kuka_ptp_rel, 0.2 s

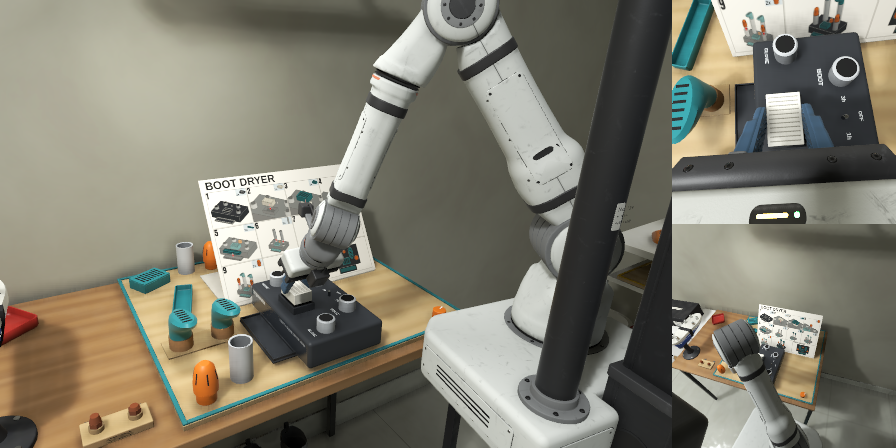R joints -61 28 132 80 -30 147, 386 356 121, 61 9 -79, 15 -99 0, 39. Torso joints 528. Base. Camera -429 639 574, 85 -38 -35, -40 -92 3

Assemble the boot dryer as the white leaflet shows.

PTP_REL {A1 -0.01, A2 0.59, A3 0.01, A4 -1.03, A5 -0.12, A6 1.19}
GRIP(33.2)
